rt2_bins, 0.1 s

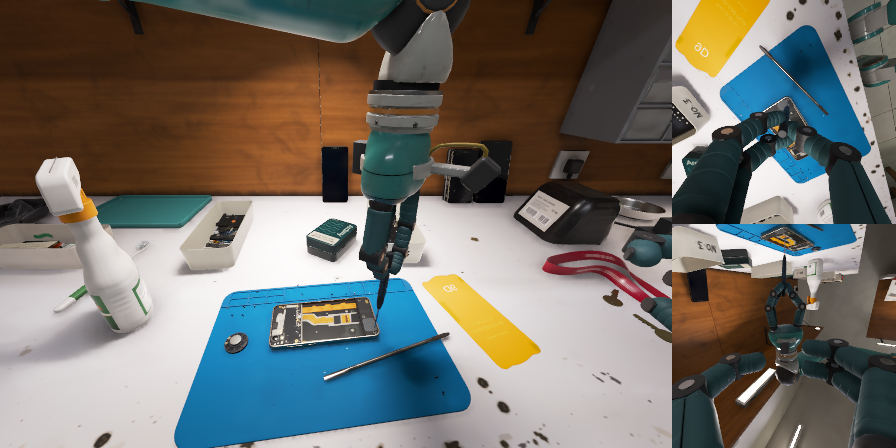R 338 -223 932, 50 87 0, -87 50 -1, 33, tips 0 -26 130, 12 25 131, -12 24 131. L 430 -58 871, 1 1 -100, -86 50 0, 0, tips 0 9 145, 12 -7 147, -12 4 143. Base. Head -1 29. Camera 199 -1 1047, 88 -1 -48, -1 -100 0

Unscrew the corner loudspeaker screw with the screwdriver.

0 128 128 128 128 128 128 187 128 128 128 128 128 128 128 128 128 127 127 128 128 128 85 255 128 128 128 128 128 128 128 128 128 128 128 128 128 128
